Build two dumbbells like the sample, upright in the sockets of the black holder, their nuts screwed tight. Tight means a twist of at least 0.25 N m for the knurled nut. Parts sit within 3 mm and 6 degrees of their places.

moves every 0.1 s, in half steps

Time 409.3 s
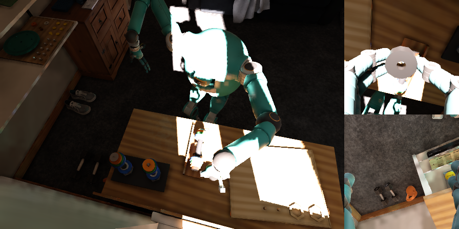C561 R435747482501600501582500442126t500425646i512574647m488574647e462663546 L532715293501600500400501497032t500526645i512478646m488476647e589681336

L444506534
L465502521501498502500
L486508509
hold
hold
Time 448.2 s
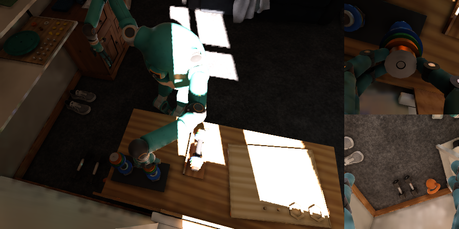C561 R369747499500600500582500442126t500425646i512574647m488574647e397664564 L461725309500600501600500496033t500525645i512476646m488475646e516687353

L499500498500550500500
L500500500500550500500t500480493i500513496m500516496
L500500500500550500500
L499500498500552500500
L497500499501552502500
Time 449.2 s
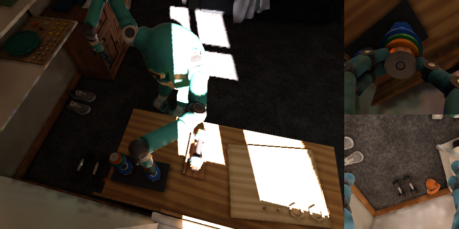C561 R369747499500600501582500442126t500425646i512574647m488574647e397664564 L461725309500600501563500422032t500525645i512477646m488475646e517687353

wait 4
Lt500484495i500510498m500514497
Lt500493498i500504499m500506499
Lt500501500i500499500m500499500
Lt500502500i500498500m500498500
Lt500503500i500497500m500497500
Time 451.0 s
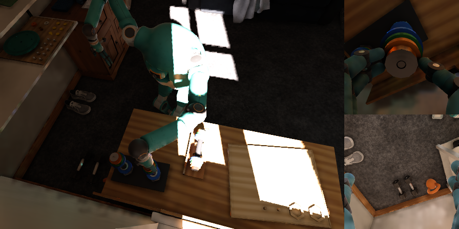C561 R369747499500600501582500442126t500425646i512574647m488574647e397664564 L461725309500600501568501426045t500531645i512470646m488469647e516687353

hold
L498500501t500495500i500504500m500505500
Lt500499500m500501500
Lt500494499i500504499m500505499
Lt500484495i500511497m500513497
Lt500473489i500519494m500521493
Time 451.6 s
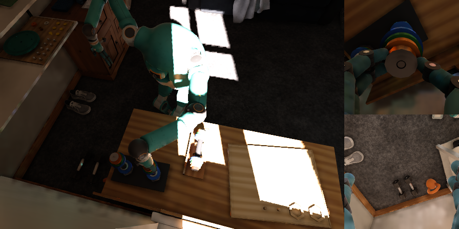C561 R369747499500600501582500442126t500425646i512574647m488574647e397664564 L461725309500600501568501426033t500526645i512476646m488475646e516687353

Lt500476490i500517494m500517494
Lt500480493i500513496m500514496
hold
L500498500500504500500t500479492i500514496m500515495
L500500500500514500500t500476491i500516495m500518495
L498500501500524500500t500473489i500519494m500520493
L498498501500528500500t500472488i500520493m500521493
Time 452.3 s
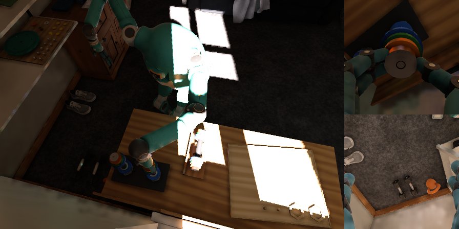C561 R369747499500600501582500442126t500425646i512574647m488574647e397664564 L461725308500600501563501422032t500526645i512476646m488475646e516687353

L498498501500526500500
L498500501500520500500t500473488
L498498501500516500500
L500500500500500500500
hold
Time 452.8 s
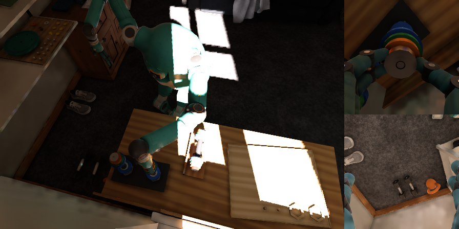C561 R369747499500600501582500442126t500425646i512574647m488574647e397664564 L461725308500600501551501414032t500525645i512476646m488475646e516687353

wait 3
Lt500475490i500518494m500520494
Lt500487496i500509497m500510497
Lt500501500i500500501m500500501
Lt500502500i500499500m500498500
Lt500502500i500497500m500497500
Lt500503500i500496500m500496500
Lt500507500i500491500m500492500
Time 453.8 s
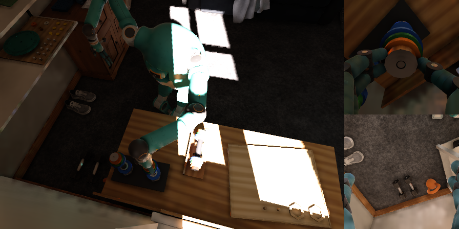C561 R369747499500600501582500442126t500425646i512574647m488574647e397664564 L461725308500600501551501414040t500530645i512472646m488471646e516687353

Lt500508500m500492500
Lt500505500
Lm500498500
hold
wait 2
L500486500
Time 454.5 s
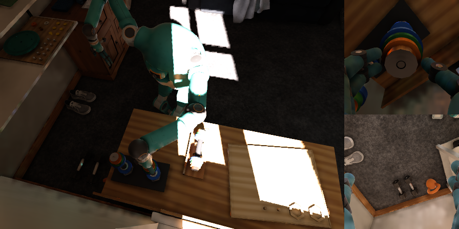C561 R369747499500600501582500442126t500425646i512574647m488574647e397664564 L461725308500600501551501414053t500536645i512466646m488465646e516687353

L500466500
L497446510
L493430522e489454510
L487424541e500442513
Re499496498 L482428559e510438516
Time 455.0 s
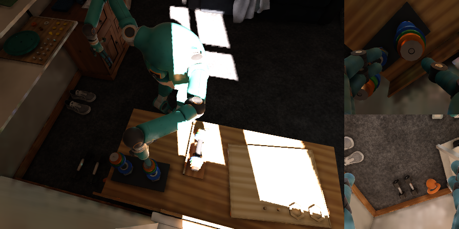C561 R369747499500600501582500442126t500425646i512574647m488574647e397663564 L459708315500600501551501414053t500536645i512466646m488465646e514678356

L481450572e518446515
L479474579e520464510
L475496587e521480505
L472516590
L477524580
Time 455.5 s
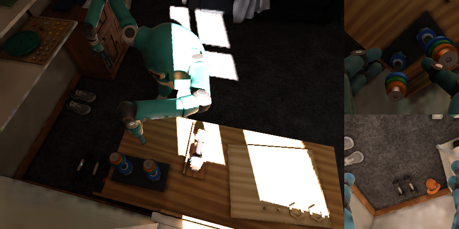C561 R369747499500600501582500442126t500425646i512574647m488574647e397664564 L452706338500600501551500414053t500536645i512466646m488465646e520669358

L483520561
L489512536
L496506514
L499502503
hold
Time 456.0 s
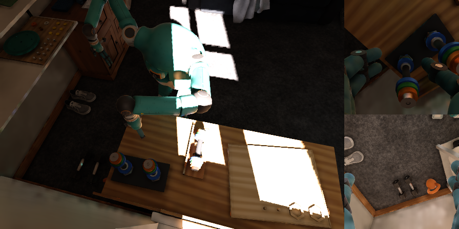C561 R369747499500600501582500442126t500425646i512574647m488574647e397664564 L450708345500600501551501414053t500536645i512466646m488465646e520670357

hold
hold
hold
hold
hold
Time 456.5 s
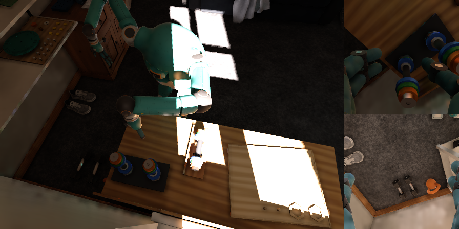C561 R369747499500600501582500442126t500425646i512574647m488574647e397664564 L450708344500600501551501414053t500536645i512466646m488465646e520670357

hold
hold
hold
hold
hold
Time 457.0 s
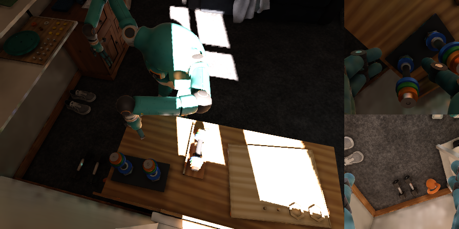C561 R369747499500600501582500442126t500425646i512574647m488574647e397664564 L450708344500600501551501414053t500536645i512466646m488465646e520670357

done
